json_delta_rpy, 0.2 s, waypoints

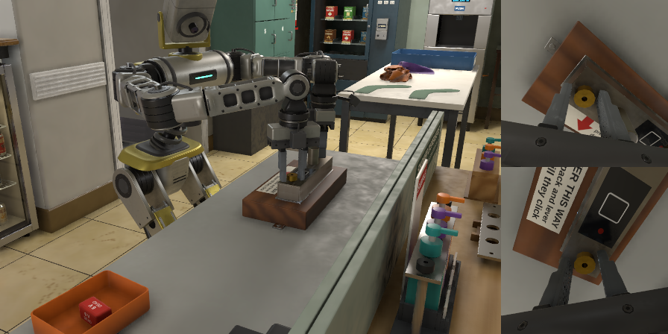R 539 -170 102, 1 0 -100, 64 77 0, 33. L 503 28 104, 0 0 -100, 60 -80 0, 33. Base. Camera 1082 -1039 493, -57 75 -34, 79 61 0

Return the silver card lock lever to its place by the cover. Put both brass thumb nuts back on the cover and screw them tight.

{"right": {"position": {"x": 0.1, "y": 0.2, "z": 0.0}, "rotation": {"roll": -0.1, "pitch": 0.0, "yaw": 15.0}, "grip": 0.12}, "left": {"position": {"x": -0.5, "y": 0.1, "z": 0.0}, "rotation": {"roll": 0.1, "pitch": 0.0, "yaw": 14.7}, "grip": 0.12}, "base": {"forward": -0.2, "left": 0.0, "turn_left": 0.0}}
